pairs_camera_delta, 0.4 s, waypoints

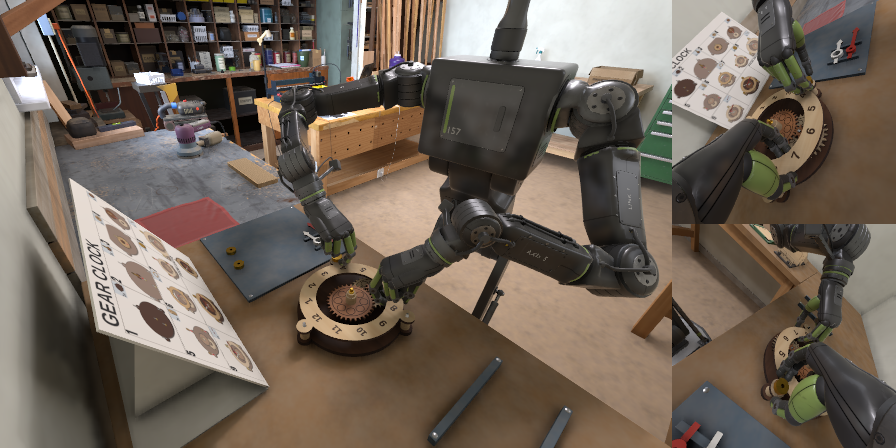R 1 70 725, -2 84 55, 74 38 -56, 30, tips 15 25 124, 24 70 125, 7 70 125, -10 40 66, -21 39 60. L 119 149 633, -4 84 54, 100 6 -2, 26, tips 15 -27 124, 23 -67 125, 6 -68 125, -10 -43 56, -22 -42 51. Base. Camera 1362, 2 -84 -54

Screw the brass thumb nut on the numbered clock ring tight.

R: position x=+0 y=+0 z=-2 rotation rx=+0.2 ry=-28.2 rz=-18.7 grip=-10 thumb thumb_x=+0 thumb_y=+5 thumb_z=+0 index index_x=+0 index_y=-6 index_z=+0 middle middle_x=+0 middle_y=-5 middle_z=+0 ring ring_x=+0 ring_y=+0 ring_z=+1 little little_x=+0 little_y=+0 little_z=-1 | L: position x=+1 y=+1 z=+0 rotation rx=+0.1 ry=+0.2 rz=-0.4 grip=-16 thumb thumb_x=+1 thumb_y=-16 thumb_z=-4 index index_x=-1 index_y=+9 index_z=-2 middle middle_x=+0 middle_y=+9 middle_z=-3 ring ring_x=+0 ring_y=+0 ring_z=+0 little little_x=+1 little_y=+1 little_z=+0 | base forward=+0 left=-1 turn_left=+0.0
